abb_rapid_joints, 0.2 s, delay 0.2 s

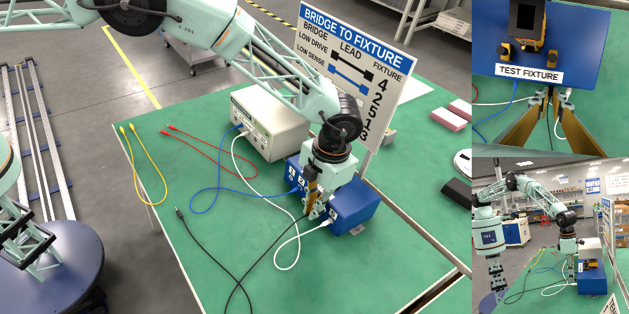R joints -22 79 48 0 54 -36, 1000 392 63, -1 0 -100, 85 -53 0, 11. Torso joints 321. Base. Camera 1057 -213 841, -32 63 -71, 89 46 1
MoveAbsJ [-22.0,79.1,47.8,-0.1,53.6,-35.7], vmax, fine, tool0;
g_MoveTo 11.4;
Set_torso [320.7];
Set_base [0.0,0.0,0.0];

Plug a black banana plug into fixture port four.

MoveAbsJ [-22.5,80.4,44.4,-0.1,55.2,-35.2], vmax, fine, tool0;
g_MoveTo 0.5;
